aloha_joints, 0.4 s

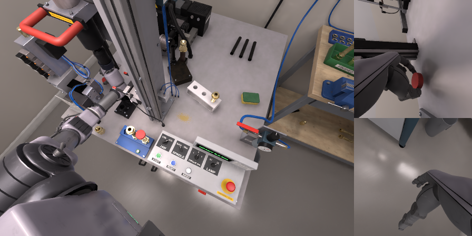R joints -29 11 63 0 -41 0, 7 -414 589, -67 -19 -71, 73 -5 -68, 96, tips 15 -12 123, 26 106 124, 5 106 125, -16 106 122, -40 102 103. L joints 2 38 65 -19 -63 34, 350 734 888, -47 53 -71, -75 -66 0, 24, tips 14 -19 124, 23 -72 126, 5 -45 66, -12 -42 59, -27 -39 53. Torso joints 547. Base. Head 40 68. Camera 204 36 1635, 29 24 -93, 64 -77 0
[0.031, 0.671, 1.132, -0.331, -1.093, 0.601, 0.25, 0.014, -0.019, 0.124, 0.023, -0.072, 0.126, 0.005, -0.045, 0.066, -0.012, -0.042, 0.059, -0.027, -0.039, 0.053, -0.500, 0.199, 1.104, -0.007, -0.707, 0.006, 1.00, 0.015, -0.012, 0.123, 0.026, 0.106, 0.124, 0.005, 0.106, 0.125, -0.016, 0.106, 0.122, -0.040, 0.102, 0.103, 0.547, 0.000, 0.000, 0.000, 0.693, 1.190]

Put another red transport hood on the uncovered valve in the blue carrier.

[-0.035, 0.685, 1.200, -0.385, -1.007, 0.354, 0.10, 0.015, -0.026, 0.123, 0.022, -0.065, 0.124, 0.005, -0.045, 0.066, -0.012, -0.042, 0.059, -0.027, -0.039, 0.053, -0.500, 0.198, 1.104, -0.007, -0.707, 0.007, 1.00, 0.015, -0.012, 0.123, 0.026, 0.105, 0.124, 0.005, 0.106, 0.125, -0.016, 0.106, 0.122, -0.040, 0.102, 0.103, 0.547, 0.000, 0.000, 0.000, 0.690, 1.189]
